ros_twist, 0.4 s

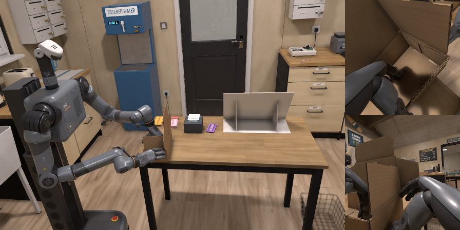R 529 10 868, 32 76 -57, 88 -2 47, 62, tips 20 5 124, 27 82 125, 6 85 124, -16 85 121. L 482 146 842, -37 9 -93, -91 16 38, 96, tips 17 13 121, 29 -104 124, 6 -106 125, -18 -107 121. Base. Camera 807 -1219 1725, -12 89 -44, 99 9 -8

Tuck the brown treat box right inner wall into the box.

right_twist: {linear: {x: -0.006, y: 0.011, z: 0.018}, angular: {x: -0.29, y: -0.45, z: 0.23}}
right_gripper: {position: 0.062}
right_thumb: {thumb_x: -0.006, thumb_y: 0.007, thumb_z: 0.000}
right_index: {index_x: 0.000, index_y: 0.003, index_z: 0.000}
right_middle: {middle_x: 0.000, middle_y: 0.000, middle_z: 0.000}
right_ring: {ring_x: 0.000, ring_y: 0.000, ring_z: 0.000}
left_twist: {linear: {x: 0.000, y: 0.001, z: 0.001}, angular: {x: 0.00, y: 0.00, z: 0.00}}
left_gripper: {position: 0.096}
left_thumb: {thumb_x: 0.000, thumb_y: 0.000, thumb_z: 0.000}
left_index: {index_x: 0.000, index_y: 0.000, index_z: 0.000}
left_middle: {middle_x: 0.000, middle_y: 0.000, middle_z: 0.000}
left_ring: {ring_x: 0.000, ring_y: 0.000, ring_z: 0.000}
cmd_vel: {linear: {x: 0.000, y: 0.000}, angular: {z: 0.003}}
